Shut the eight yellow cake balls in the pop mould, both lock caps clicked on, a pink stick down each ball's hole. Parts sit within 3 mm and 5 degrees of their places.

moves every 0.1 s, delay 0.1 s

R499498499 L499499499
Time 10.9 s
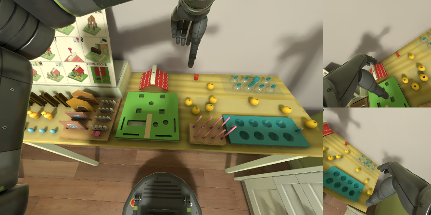C555 R617527293500600500502500600096t515488623i521606624m504606625r487607622l472604602e634530214 L518543332500600500498500400096t515512623i521394624m504394625r487393622l472396602e439510298

B498496500
B493485500
B487472499
B481460499
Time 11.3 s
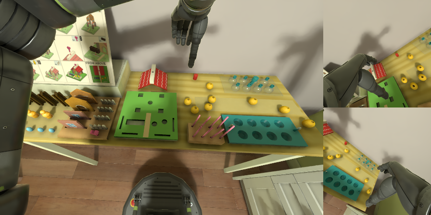C555 R617526292500600499502501600096t515488623i521606624m504606625r487607622l472604602e633531214 L518543332500600500498500400096t515512623i521394624m504394625r487393622l472396602e439510298

R505501496 B478454499
B478453499
B480458499
B485469499
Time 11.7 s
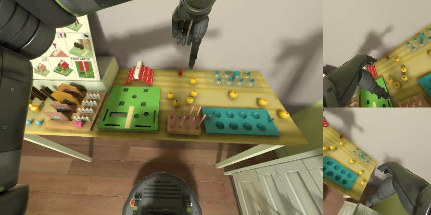C555 R617527293499600500502500600096t515488623i521606624m504606625r487607622l472604602e631531216 L518543332499600500498500400096t515512623i521394624m504394625r487393622l472396602e437510300

B492483500
hold
hold
hold
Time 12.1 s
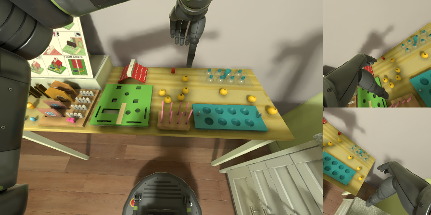C555 R616527293500600500502500600096t515488623i521606624m504606625r487607622l472604602e633530214 L517543332500600500498500400096t515512623i521394624m504394625r487393622l472396602e438510298

hold
hold
hold
hold
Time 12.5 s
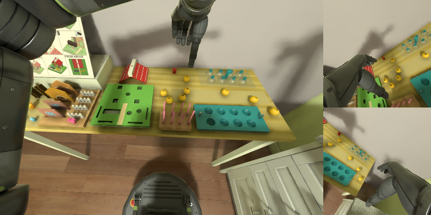C555 R617527293500600500502500600096t515488623i521606624m504606625r487607622l472604602e633531214 L518543332500600500498500400096t515512623i521394624m504394625r487393622l472396602e439510298

hold
hold
hold
hold
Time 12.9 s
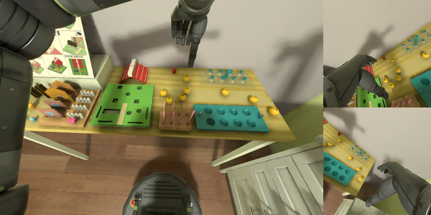C555 R617527293500600500502500600096t515488623i521606624m504606625r487607622l472604602e634530214 L518543332500600500498500400096t515512623i521394624m504394625r487393622l472396602e439510298

hold
Rr500498500
Ri501500500m501500500r500475500l501490505
Ri502500500m502500500r501445484l504460505
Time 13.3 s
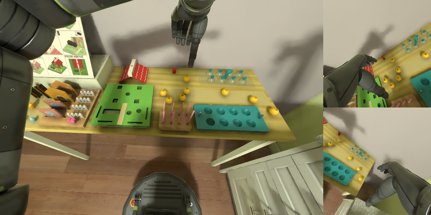C555 R617527293500600500502500600096t515488623i521606624m504606625r487600622l472603603e634530214 L518543332500600500498500400096t515512623i521394624m504394625r487393622l472396602e439510298

Rr502441459l507438484
Ri502500500r502461446l506448457
Rr501487462l503475456
Rr501498483l500497472
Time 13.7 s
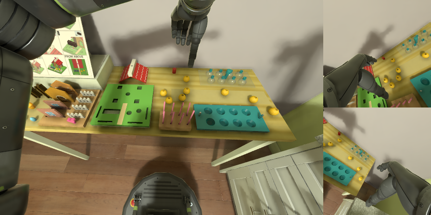C555 R617527293500600500502500600096t515488623i524605624m506606625r489540569l479538566e634530214 L518543332500600500498500400096t515512623i521394624m504394625r487393622l472396602e439510298

Rr501500495l500500493
Rl501500498
R499499499l501500498
R500501500500499500500
R501504501500498500500e501505501
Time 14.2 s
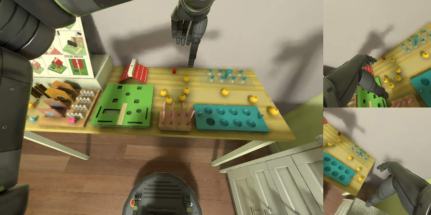C555 R617527293500600500502500600096t515488623i524605624m506606625r490540566l479539561e634531214 L518543332500600500498500400096t515512623i521394624m504394625r487393622l472396602e439510298

R502506502499496501500e501504500
R503508503499495501500e501506499
R504511505499494502500e501507500
R504515506499493502500e502511503
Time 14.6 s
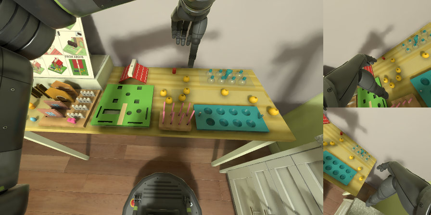C555 R618530294499600499497501600096t515488623i524605624m506606625r491540566l479539560e634533214 L518543332500600500498500400096t515512623i521394624m504394625r487393622l472396602e439510299

R504516508499492502500e502511503
R503517509499490501500e502511504
R503520510499490501500e501509503
R502521511500489502500e502512505
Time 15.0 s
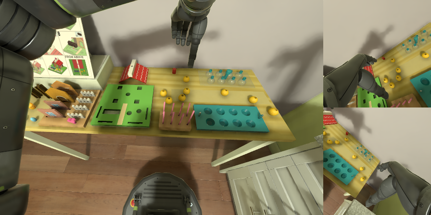C555 R620537297496600497485503599096t515488623i524605624m506606625r491540566l479539560e635537216 L518543332500600500498500400096t515512623i521394624m504394625r487393622l472396602e439510299

R501522513500488502500e501510505
R499521514501487501500e502509507
R498523514500488501500e502508508
R497522515501488500500e502508509
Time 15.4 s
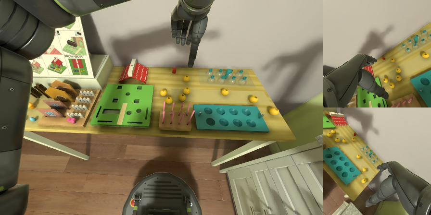C555 R620546302495600496470502595096t515488623i524605624m506606625r491540566l479539560e635541219 L518543332500600500498500400096t515512623i521394624m504394625r487393622l472396602e439510298

R497522515501488500500e502506510
R496520515502487499500e500505509
R496518514502488499500e500504509
R495517513502489499500
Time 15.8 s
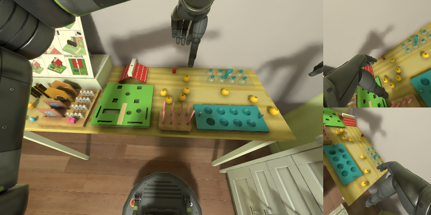C555 R620554308496600497455501589096t515488623i524605624m506606625r491540566l479539560e635543222 L518543332500600500498500400096t515512623i521394624m504394625r487393622l472396602e439510298

R495516512502490499500
R496514511502491498500
R497512509501492498500e500500509
R497509508501493498500e500501508
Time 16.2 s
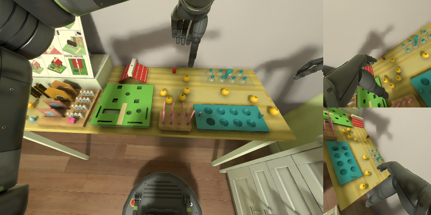C555 R618561313498600498443500582096t515488623i524605624m506606625r491540566l479539560e635544226 L518543332500600500498500400096t515512623i521394624m504394625r487393622l472396602e439510298

R498507507501494499500e500501506
R498507505501496499500e500502505
R498503504501497499500e500501503
R499501501501498499500e500500502
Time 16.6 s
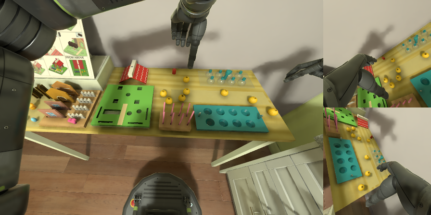C555 R618566317499600499437500578096t515488623i524605624m506606625r491540566l479539560e635545229 L518544332500600500498500400096t515512623i521394624m504394625r487393622l472396602e439510298

Re501500501
Re501500500
R499498499e501500500
Re501499500
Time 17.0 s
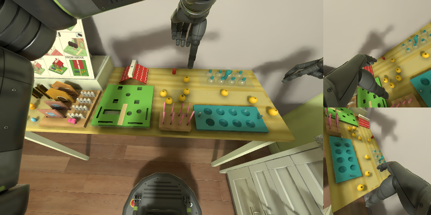C555 R618566317500600500436500577096t515488623i524605624m506606625r491540566l479539560e635545229 L518543332500600500498500400096t515512623i521394624m504394625r487393622l472396602e439510298

Re501499500
hold
hold
Rt500504501i500493501m500496500 L491500498500498500500
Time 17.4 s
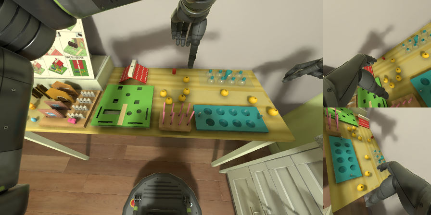C555 R618566317500600500436500577096t515488623i524605624m506606625r491540566l479539560e635545229 L518543332500600500498500400096t515512623i521394624m504394625r487393622l472396602e439510298

Rt500510501i500487501m500490500 L482501498500496500500
Rt500511501i500486501m500488500 L469502497500494500500
Rt500513500i500489500m500488500 L459503496500492500500
Rt500512500i500489500m500488500 L449504495500489500500
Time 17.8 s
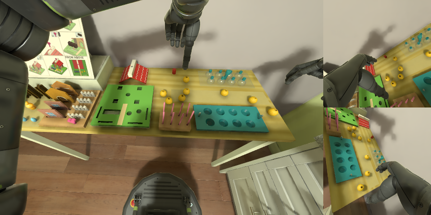C555 R618566317500600500436500577080t515498624i524591626m506596625r491540566l479539560e635545229 L510544332500600500503500400096t515512623i521394624m504394625r487393622l472396602e431511298

Rt500513500i500489500m500488500 L443506495500488500500e457495488
Rt500514500i500489500m500488500 L439506494500487500500e453491482
Ri500495500m501490500 L438505494500487500500e452494480
Rt500503500i500496500m501495500 L438506494500487500500e454502481
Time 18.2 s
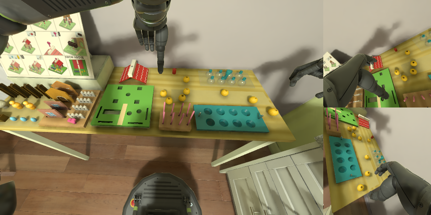C555 R618565317500600500436500577051t515514624i524578626m506581625r491540566l479539560e635545228 L489547330500600500519500402096t515512623i521394624m504394625r487393622l472396602e413510292

Rt500502500m500496500 L439506495500487500500e456498476
Rt500505499i500495499m500497499l500500499 L439507494500487501500e458499474
Rt500501500i500499500m500499500 L439505494500487501500e459503473
L439506494499487500500
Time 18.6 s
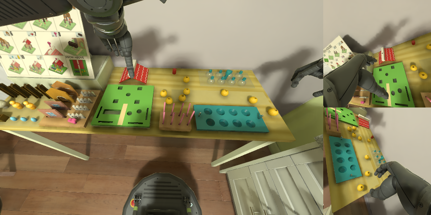C555 R618566317500600500436500577041t515519624i524574625m506575625r491540566l479539559e635545229 L466550328500600501536501407096t515512623i521394624m504394625r487393622l472396602e396511283

Ri500502500 L439506495499487500500
L439506495500487500500
Rl500500501 L439506494500487501500
L439506494500487501500e468515468
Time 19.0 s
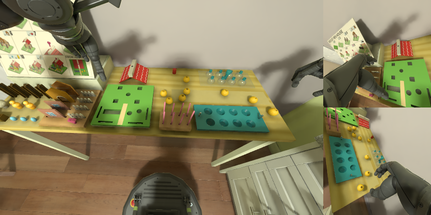C555 R618565317500600500436500577043t515517624i524576625m507576625r491540566l479539559e636545229 L443552326500600500551500414096t515512623i521394624m504394625r487393622l472396602e382517272

L439506494500487501500
L439506494500487500500
L439507494500487500500
L438507495500487500500
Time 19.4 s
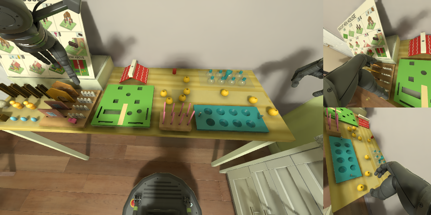C555 R618566317500600500436500577044t515517624i524576625m507576625r490540566l479539560e636545229 L420555324500600500565500424096t515512623i521394624m504394625r487393622l472396602e371525260

L438506495500487500500
L438506494500487501500
L439506494500487501500
L439506494500486501500
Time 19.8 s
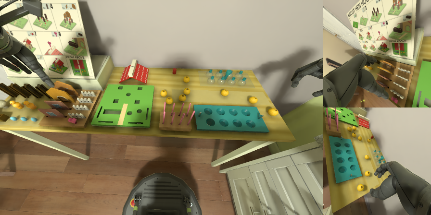C555 R618566317500600500436500577044t515517624i524576625m507576625r490540566l479539560e636545229 L397558323500600500577500437096t515512623i521394624m504394625r487393622l472396602e365533249

R499500499 L440506495500487500500
R500505499 L439506495500487500500
R500514499 L439507495501487500500
R499528499 L439507494501486501500
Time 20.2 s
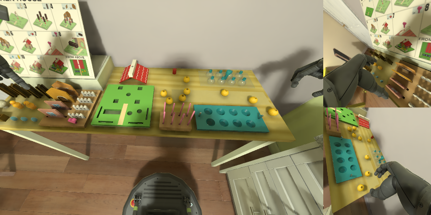C555 R618567317500600500436500577044t515517624i524576625m507576625r490540566l479539560e636545228 L374560321501600499587499451096t515512623i521394624m504394625r487393622l472396602e362539241

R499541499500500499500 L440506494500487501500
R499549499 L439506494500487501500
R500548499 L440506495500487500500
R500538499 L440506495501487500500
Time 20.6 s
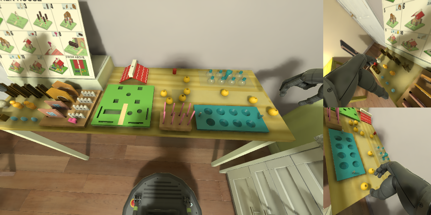C555 R618585317501600500436501577044t515517624i524576625m507576625r491540566l479539560e636545224 L348563318500600500595499469096t515512623i521394624m504394625r487393622l472396602e362541237

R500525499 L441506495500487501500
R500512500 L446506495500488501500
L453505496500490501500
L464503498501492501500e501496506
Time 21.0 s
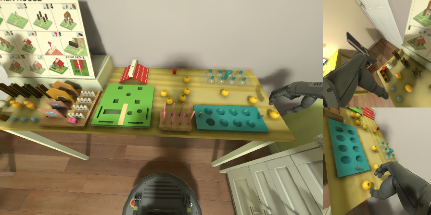C555 R618592317501600500436500577044t515517624i524576625m507576625r490540566l479539560e636545223 L329566317501600499599499483096t515512623i521394624m504394625r487393622l472396602e362541238

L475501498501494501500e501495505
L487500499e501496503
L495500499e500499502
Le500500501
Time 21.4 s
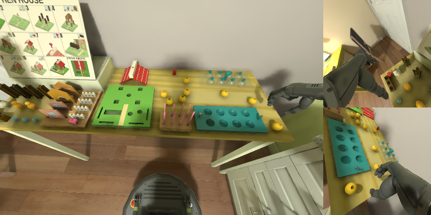C554 R618593318501600500436500577044t515517624i524576625m507576625r490540566l479539560e636545224 L320568317500600500599500490096t515512623i521394624m504394625r487393622l472396602e362541240

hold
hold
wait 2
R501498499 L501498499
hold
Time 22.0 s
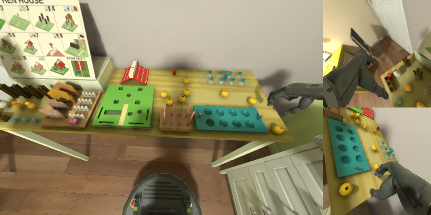C554 R618593318501600500436500577044t515517624i524576625m507576625r490540566l479539560e636545224 L320568317500600500599500489096t515512623i521394624m504394625r487393622l472396602e362541240

hold
hold
R499499495500498500500
R497500488500496500500
R494500477500492500500
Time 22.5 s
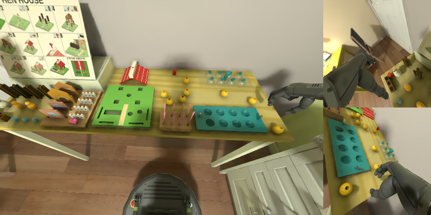C555 R618592317501600500435500576044t515517624i524576625m507576625r490540566l479539560e636544222 L320567317500600500599500489096t515512623i521394624m504394625r487393622l472396602e362541240

R492500467500489501500
R491500462500488501500
R491500462500488501500
R493500470500490500500
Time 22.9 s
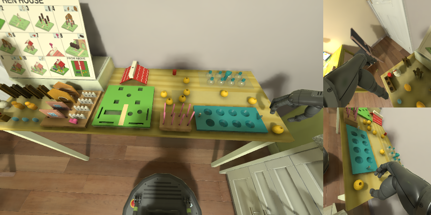C554 R615593305500600500426500567044t515517624i524576625m507576625r490540566l479539560e635540213 L320567317500600500599500489096t515512623i521394624m504394625r487393622l472396602e362541240

R495500480499493500500
R498500491499496501500
R499500497
hold
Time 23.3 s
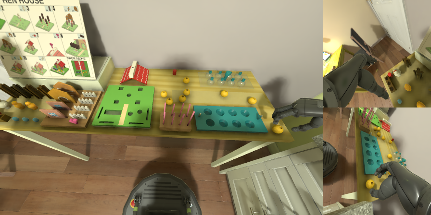C554 R613593298500600500420500560044t515517624i524576625m507576625r490540566l479539560e635538209 L320567317500600500599500489096t515512623i521394624m504394625r487393622l472396602e362541240

hold
hold
R501503500
R501507500
R501514500500500499500
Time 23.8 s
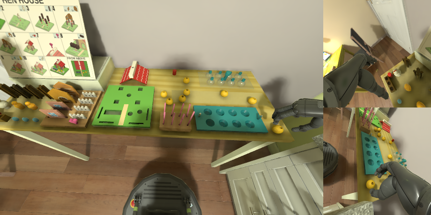C554 R613593298499600500420500560044t515517624i524576625m507576625r490540566l479539560e635538210 L320567317500600500599500489096t515512623i521394624m504394625r487393622l472396602e362541240

R500518501
R500516500
R500511500t500503500i500498500m500497500
R500506500t500509500i500492500m500491500
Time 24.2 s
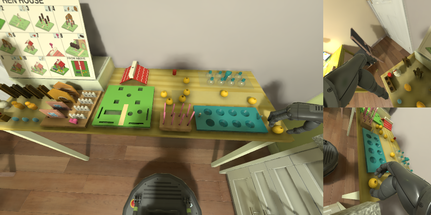C554 R613599298500600500420500560043t515517624i524576625m507576625r490540566l479539560e635538210 L320567317500600500599500489096t515512623i521394624m504394625r487393622l472396602e362541240

R500503500t500506500i500494500m500494500
Rt500505499i500498500m500498499r500500499l500501498
Rt500501500i500499500m500498500r499500500l500501500
Rt500503500i500496500m500495500
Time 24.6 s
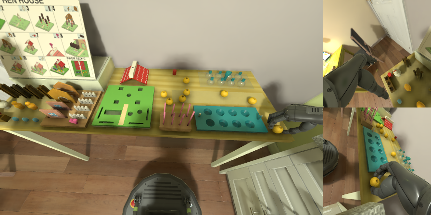C554 R613601298500600500420500560031t515524624i524570625m507570625r490540565l478539559e635538211 L320567317500600500599500489096t515512623i521394624m504394625r487393622l472396602e362541240

Rm500496500r500500501
Rt500499500i500495500m500501500
Rt500504499i499500500m500499499l501500499
Rt500505499m500498499r500500497l501500498
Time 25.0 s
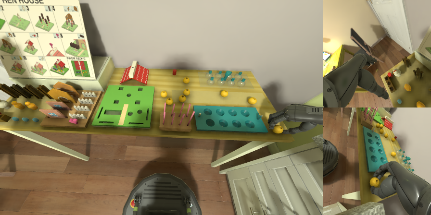C554 R613601298500600500420500560029t515524624i524567626m507568625r490540566l479540560e635538211 L320567317500600500599500489096t515512623i521394624m504394625r487393622l472396602e362541240

R500496500500501500500t500506499i500500499m500497499l500500497
R500491500500502500500i500498499r500500497
R496481501500504500500r500501498l500500498
R488472502500506500500r500501498l500500498
